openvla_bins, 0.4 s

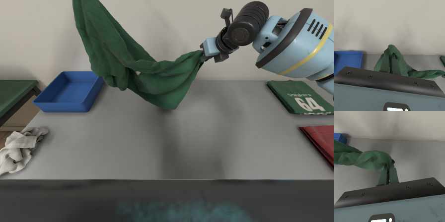R 153 -213 521, -22 0 98, 95 -25 21, 4. L -292 -388 390, 19 -28 94, 98 17 -14, 4. Base. Head 0 49. Camera 630, 0 -66 -75

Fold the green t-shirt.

169 85 91 145 128 136 6 126 126 119 130 129 130 14 128 128 128 128 128
